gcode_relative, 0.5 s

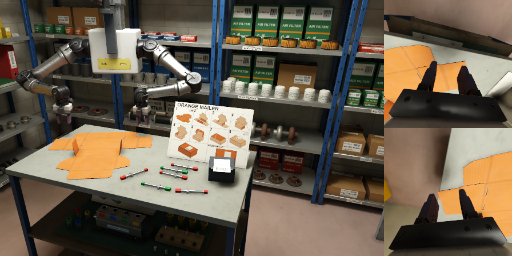R 370 -247 103, 0 -4 -100, -11 99 -4, 45. L 318 211 85, -1 3 -100, 26 96 3, 45. Base. Camera 1986 533 759, -92 -1 -39, -2 100 2

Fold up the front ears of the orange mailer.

T1 G91 G1 X-1.1 Y0.0 Z-44.2
T2 G91 G1 X-0.9 Y1.4 Z-30.1 A0.1 B-0.8 C18.4 S45.3
